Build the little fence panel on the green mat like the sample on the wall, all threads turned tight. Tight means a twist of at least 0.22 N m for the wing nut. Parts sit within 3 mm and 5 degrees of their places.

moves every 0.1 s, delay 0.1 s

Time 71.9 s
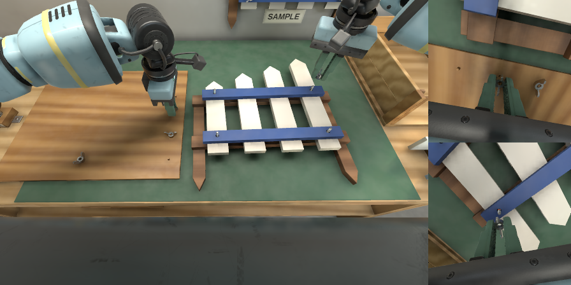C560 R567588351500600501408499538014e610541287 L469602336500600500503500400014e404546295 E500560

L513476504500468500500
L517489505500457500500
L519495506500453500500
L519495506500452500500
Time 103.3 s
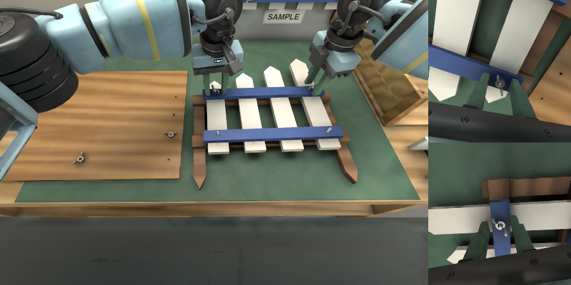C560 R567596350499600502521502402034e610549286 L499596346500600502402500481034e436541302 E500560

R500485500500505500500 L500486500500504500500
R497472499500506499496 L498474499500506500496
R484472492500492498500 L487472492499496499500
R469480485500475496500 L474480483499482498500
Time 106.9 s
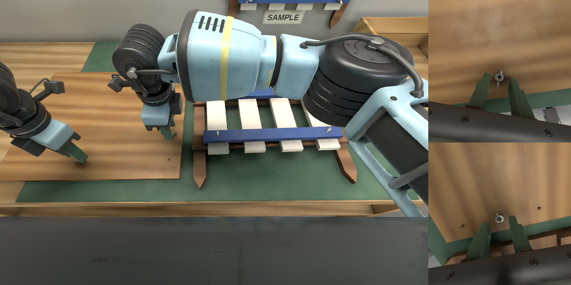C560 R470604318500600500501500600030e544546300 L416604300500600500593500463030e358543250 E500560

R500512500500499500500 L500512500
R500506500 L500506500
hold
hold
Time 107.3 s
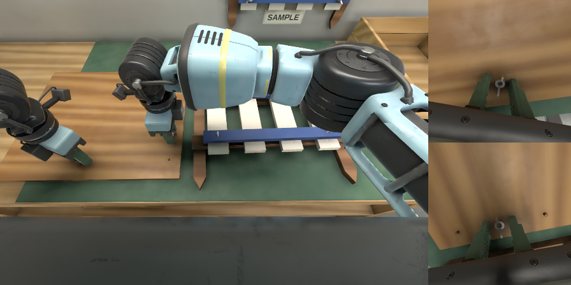C560 R470609319500600500500500600030e544549300 L415609300500600500593500463030e358545250 E500560

R500500500500500500470 L500499500500501500470
hold
hold
hold
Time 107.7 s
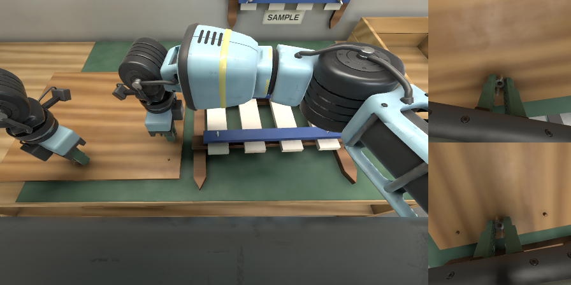C560 R470609319500600500500500600014e544549300 L415608300500600500593500462014e358544250 E500560

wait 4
L500501500
R500501500
hold
hold
R500487500 L500487500
R501473500 L502473500500499500500
R508464500500497500500 L508464501500497500500
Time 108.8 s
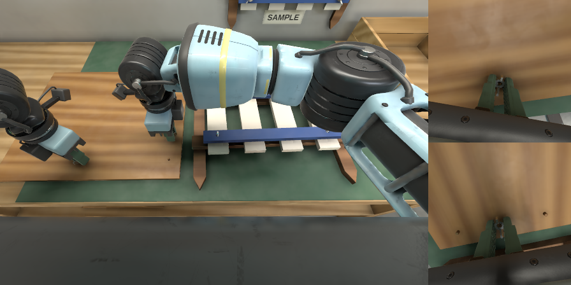C560 R470607318500600500500500600014e544548300 L416607300500600500593500462014e358544249 E500560

R518466500500492500500 L517465502500494500500e506489515
R534476500500486500500 L533476504500488500500e512492528
R547488500500480500500 L546488505500484501500e521497541
R553494500499478500500 L552494506500482501500e529500547
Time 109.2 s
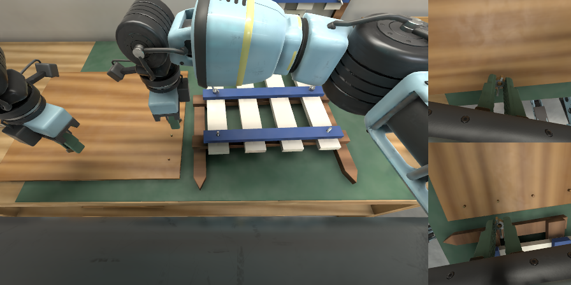C560 R477593318500600501489499599014e553540302 L423593301501600500596499472014e361540256 E500560

R553495499499477500500 L553495506500481500500e533499546
R552496498500477500500 L552495505500481499500
R552496498500477499500 L551495505501481500500
R552496499500477499500 L552495506501481500500
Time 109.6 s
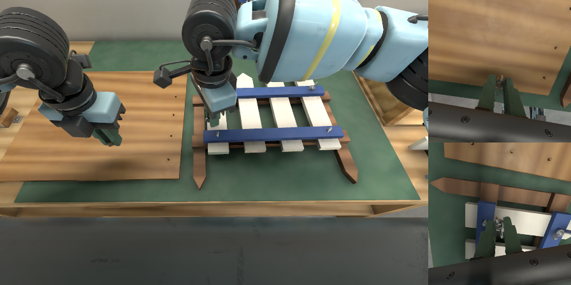C560 R500590318499600501456499590014e575539301 L445590303500600500600500499014e374539275 E500560

R552496499499477500500e549495484 L552495506500481500500
R552496499499477500500 L552495505500481499500
R552496499500477500500 L552495505501481500500
R552496498500477500500 L552496505501481500500e548495524
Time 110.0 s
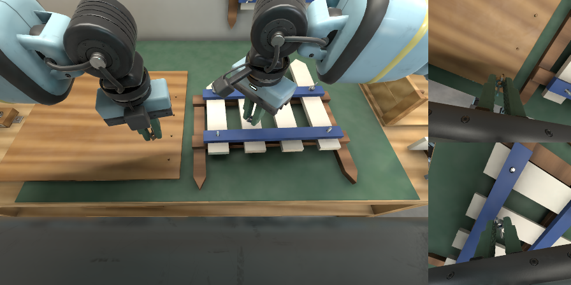C560 R522589318499600501429499570014e596538295 L468588305500600500596500527014e392539290 E500560

R553495499500478500500 L552495506501481500500e549493520
R553495499500477499500 L551495505500481499500e549495516
R552495499500477499500 L549497505500482499500
R551497499499477500500 L537505504501486500500
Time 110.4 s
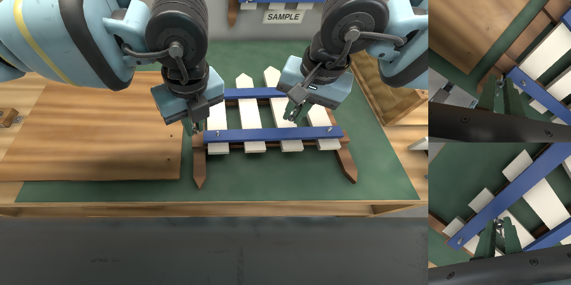C560 R545587317499600502409499542014e615538283 L490586308500600501585500553014e414536299 E500560

R549498499499478500500 L523510503501492500500
R537505499500483500500 L510509501500496499500
R523510500500489500500e512501484
R510509501 L500500501
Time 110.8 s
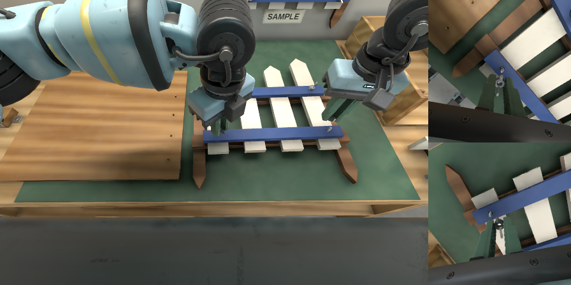C560 R565586317499600501401499513014e627539270 L501589309500600501577499564014e425538301 E500560

hold
hold
hold
hold
R500500500
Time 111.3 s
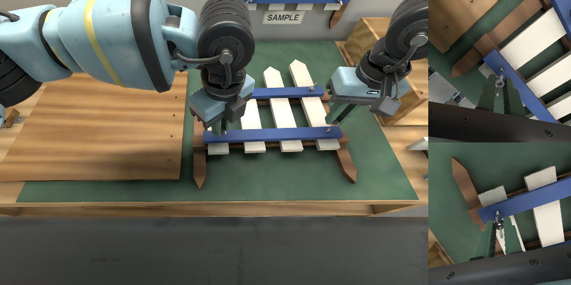C560 R568590317499600501400499509014e628539269 L502590310501600501576499564014e425538301 E500560

R501503498 L498503502
R501507495 L496507506
R501509495 L495509507
R500507498 L497507504
R500505500 L499505501
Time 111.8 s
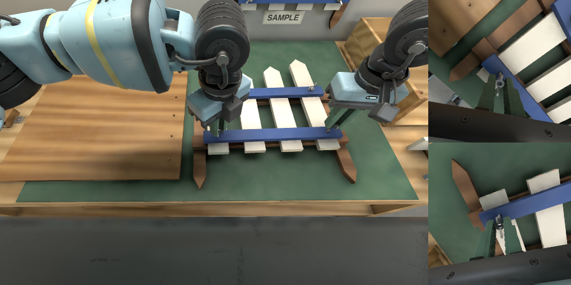C560 R568592316499600501400499509014e629540268 L500592311501600501576499564014e424539301 E500560

R500505500 L500505500
R500506500 L500506500
R500506500 L500506500
R500507500 L500507500
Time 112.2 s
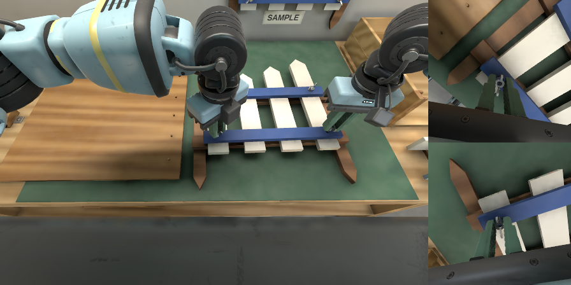C560 R568594316499600501400499509014e629541268 L500594312501600501576499564014e424541301 E500560

R500510500 L500507500
R500507500 L500505500
hold
hold
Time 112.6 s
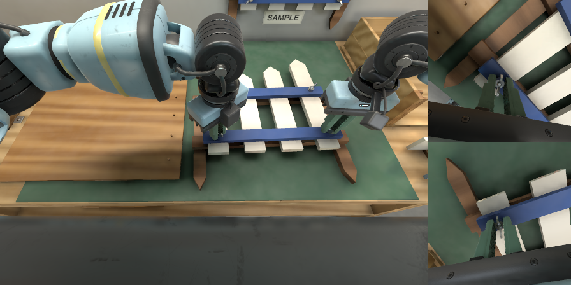C560 R568596316499600501400499509014e629542268 L500596312501600501576498564014e424542301 E500560

R501502500499508500500 L500502500499508500500
R501501500499519500500 L500501500500519500500
R501501500500534500500 L500501500500535500500
R500501500500547500500e499499501 L499501500500549500500
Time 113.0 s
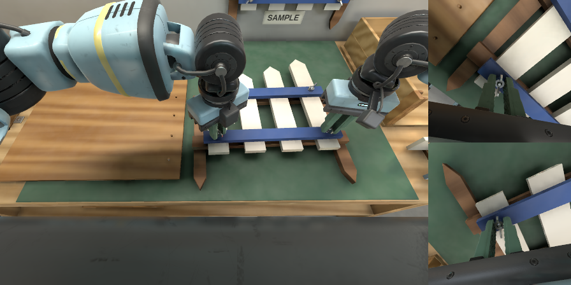C560 R568596316499600501402499522014e629542268 L500596312501600501584498554014e424542301 E500560

R500501500500554500500 L499501500500556500500
R500501500499555500500 L499501500500557500500
R500501500499555500500 L499501500501557500500
R500501500500555500500e500499500 L499501500501557500500
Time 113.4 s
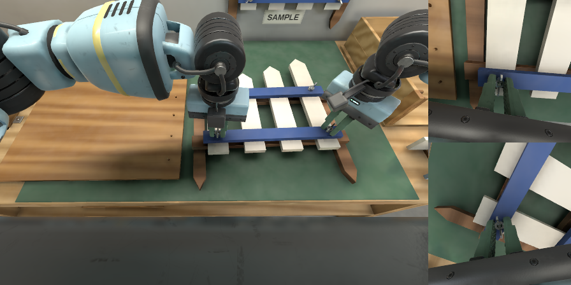C560 R568596315499600501442499581014e629542267 L500596312501600500598499481014e423542301 E500560

R500501501500556499500 L499500500500557501500
R500501501500556500500 L499500500500557501500
R500501501500556500500 L499500500500557500500e500496500
R500501501500555500500 L499500500500557500500
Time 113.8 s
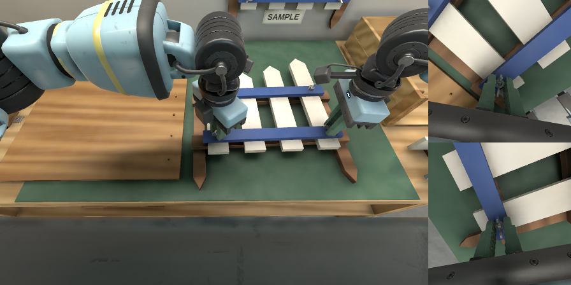C560 R568596315499600501519499598014e629542267 L500596312501600501552500415014e424541301 E500560

R500501501500555500500e499499501 L499500500500557500500
R500501501499555500500 L499500500500557500500
R501500501499555500500 L499500500501557500500
R501500501500555499500 L499500500501557500500
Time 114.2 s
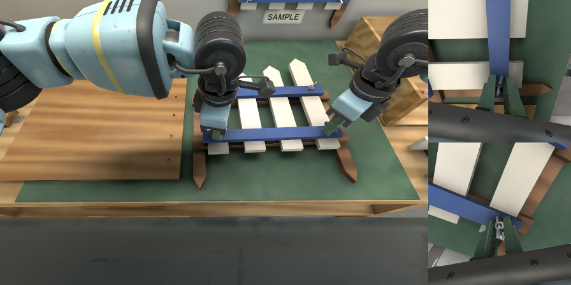C560 R568596315499600501584501554014e629542267 L500596311501600500471501404014e423540301 E500560

R501500501500555499500e500499500 L499500500500557501500
R501500501500555499500 L499500500500557501500
R501500501500555500500 L499500501500557500500
R501500500499555500500e500499500 L499500501500557500500e500496500
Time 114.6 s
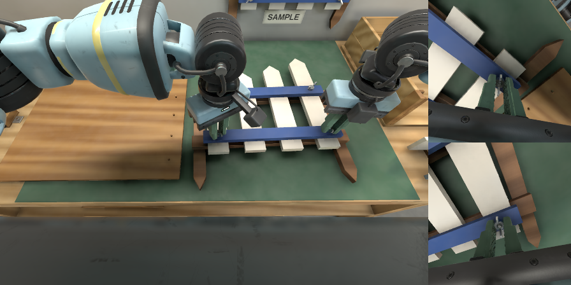C560 R568596315499600501597501477014e629543267 L500596311501600501409501458014e424540301 E500560

R502500500499555499500 L499500500501557500500
R502500500499555499500 L499500500501556500500
R502500500500556499500 L499500500500557501500
R502500500499555499500e500500500 L499500500500557501500
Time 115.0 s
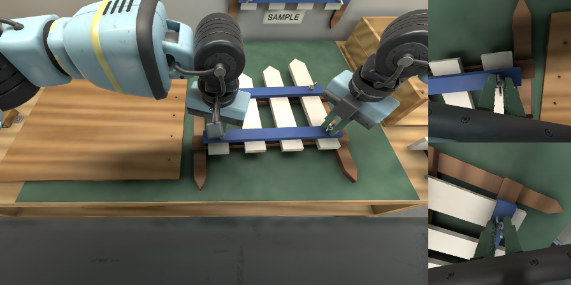C560 R568596315498600501551502414014e629543267 L500596311502600501408501539013e423540301 E500560

R502500500499555499500 L499500500501557500500
R502500500499552499500 L499500501501553500500
R502500500500533499500 L499500501500533501500
L499500500500513501500
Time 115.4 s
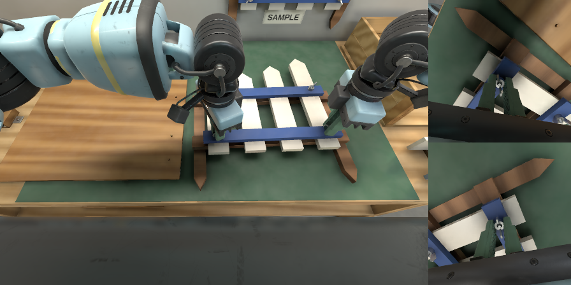C560 R568596316499600501475501403014e629544267 L500596311502600501465500594013e423540301 E500560

hold
hold
L500500500500495501526
L500500500500488500500
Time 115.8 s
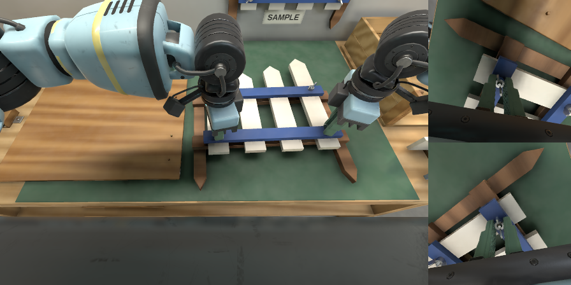C560 R568596316499600501465501406014e629544267 L500596312501600501476500597013e423540301 E500560

L500500500500472500500
R501500499500500500525 L500500500500455500500
R500500500500497500500 L501500500500446500500e500498500
R500501500500490500500 L501500500500444500500
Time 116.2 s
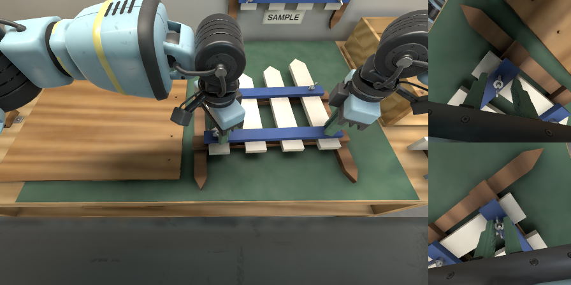C560 R568596316499600501465501406014e629544267 L500596312501600501440500580039e424540301 E500560

R499501500500472500500e499497502 L500500500499444500500
R499500500500454500500 L500500500499444500500
R500499500500446500500 L500500500500445500500
R500499500500444500500 L500499500500445500500e500497500
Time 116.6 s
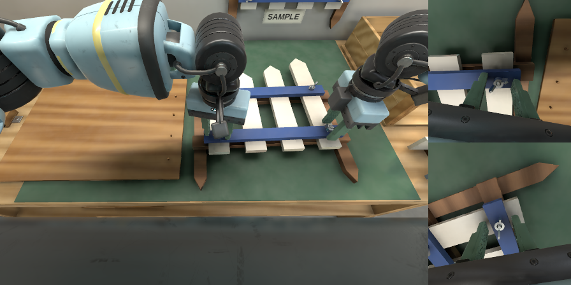C560 R568596315499600501504501400039e629543267 L500596311501600500401501511039e424540301 E500560

R500500500500444500500 L500501500500444500500
R500500500501444500500e500497500 L500500500500444500500
R500501500501444500500 L500500500500444500500
R500500500500444500500 L500500500500445500500
